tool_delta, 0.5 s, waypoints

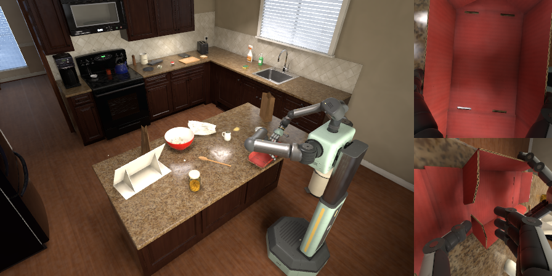R 604 1332 1745, -49 73 -48, -52 -68 -51, 39, tips 0 -29 144, 23 28 147, 0 27 146, -23 28 147. L 504 1355 1615, 21 94 26, 71 4 -71, 126, tips 0 102 125, 23 -98 132, 0 -102 129, -23 -105 126. Base. Camera 2303, 0 59 81, 100 0 0

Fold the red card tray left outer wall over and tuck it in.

R522449437528500500501t500500501i500499499m500500500r500500500 L497504506497501498500t500497503i500502502m500502502r500506505 B500500500
